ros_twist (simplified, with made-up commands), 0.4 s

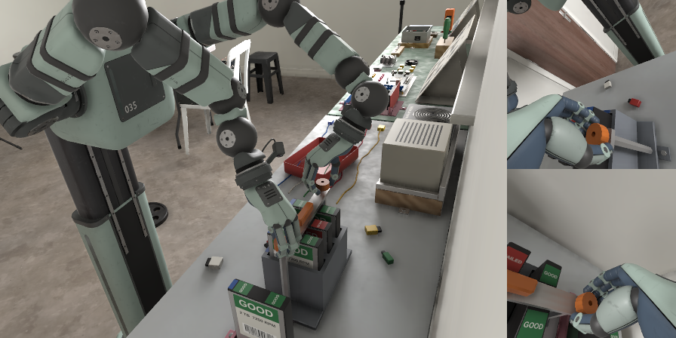R 509 -111 188, -1 0 -100, 88 -47 -1, 28, tips 13 19 105, 17 59 106, 3 60 105, -11 59 103. L 508 89 187, 0 -1 -100, 71 70 -1, 28, tips 13 -19 104, 17 -60 105, 4 -59 106, -11 -59 102. Base. Camera 758 -570 650, -46 73 -51, 87 48 -11

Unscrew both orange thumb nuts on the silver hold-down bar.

right_twist: {linear: {x: 0.000, y: -0.001, z: -0.001}, angular: {x: 0.01, y: -0.01, z: 0.19}}
right_gripper: {position: 0.008}
right_thumb: {thumb_x: 0.004, thumb_y: 0.042, thumb_z: -0.012}
right_index: {index_x: 0.000, index_y: -0.023, index_z: -0.007}
right_middle: {middle_x: 0.001, middle_y: -0.008, middle_z: -0.003}
right_ring: {ring_x: 0.000, ring_y: -0.010, ring_z: 0.000}
left_twist: {linear: {x: 0.000, y: -0.001, z: 0.001}, angular: {x: 0.01, y: -0.01, z: 0.19}}
left_gripper: {position: 0.008}
left_thumb: {thumb_x: 0.004, thumb_y: -0.045, thumb_z: -0.015}
left_index: {index_x: 0.001, index_y: 0.028, index_z: -0.007}
left_middle: {middle_x: 0.000, middle_y: 0.012, middle_z: -0.006}
left_ring: {ring_x: 0.000, ring_y: 0.010, ring_z: 0.000}
cmd_vel: {linear: {x: 0.000, y: 0.000}, angular: {z: 0.000}}
